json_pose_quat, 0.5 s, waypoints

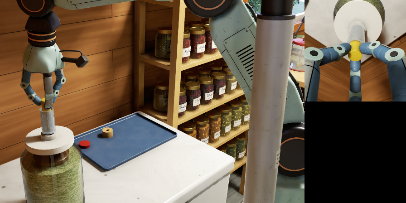R 454 332 1196, 10 -1 -99, -20 98 -3, 16, tips 0 -16 145, 14 8 146, -14 8 146. Base. Camera -279 697 1562, 64 -64 -42, -70 -72 3
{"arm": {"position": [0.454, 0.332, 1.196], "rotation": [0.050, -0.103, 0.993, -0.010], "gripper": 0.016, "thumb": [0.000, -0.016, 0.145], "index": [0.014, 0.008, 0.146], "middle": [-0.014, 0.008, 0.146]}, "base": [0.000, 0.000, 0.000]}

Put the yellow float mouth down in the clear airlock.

{"arm": {"position": [0.454, 0.332, 1.190], "gripper": 0.002, "thumb": [0.000, -0.010, 0.142], "index": [0.006, 0.003, 0.142], "middle": [-0.007, 0.004, 0.142]}}
